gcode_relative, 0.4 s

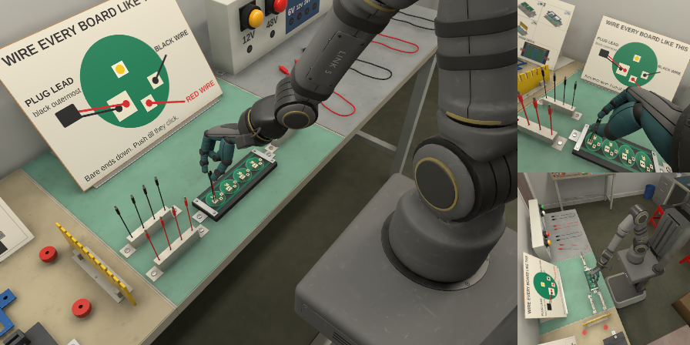R 431 98 104, 8 47 -88, 100 -9 4, 5, tips 13 26 104, 13 52 106, 6 36 60. Base. Camera 18 404 635, 47 -49 -73, -75 -66 -4

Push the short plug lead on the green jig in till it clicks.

G91 G1 X-5.2 Y0.6 Z10.5
M100 (middle) 0.0 -0.1 1.5
